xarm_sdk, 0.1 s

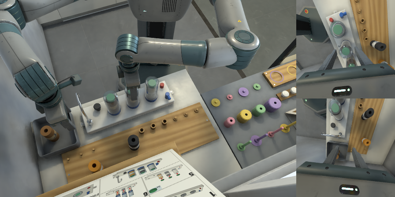R 671 -320 241, 0 0 -100, 92 38 0, 55. L 510 -113 166, -1 0 -100, 98 21 -1, 75. Base. Camera 933 -56 964, -43 1 -90, -1 100 1
right.set_servo_cartesian([671.4, -319.9, 240.8, 180.0, 0.0, 112.5])
right.set_gripper_position(366)
left.set_servo_cartesian([510.4, -112.8, 165.5, -179.5, -0.2, 101.9])
left.set_gripper_position(497)
base.move(0.0, 0.0, 0.0)

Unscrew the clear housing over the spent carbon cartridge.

right.set_servo_cartesian([671.5, -319.4, 241.0, 180.0, 0.1, 112.5])
left.set_servo_cartesian([512.6, -116.6, 129.5, -179.8, 0.2, 101.1])
base.move(0.0, 0.1, 0.0)
